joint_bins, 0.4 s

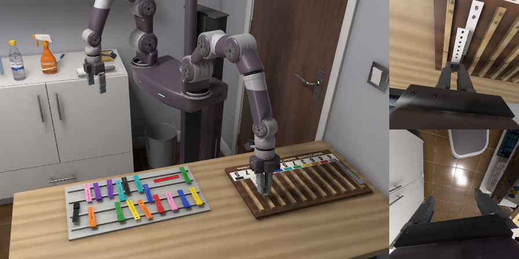R joints 3 -1 26 128 0 26 -3, 307 -202 178, 1 0 -100, 0 100 0, 94. L joints 82 37 28 85 14 16 -26, 143 656 69, 10 23 -97, -93 37 -1, 19. Torso joints 717. Base. Camera 1026 1266 950, -57 -63 -53, -76 65 3

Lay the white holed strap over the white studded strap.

128 128 128 128 128 128 128 255 133 131 131 123 137 126 113 0 128 128 128 128
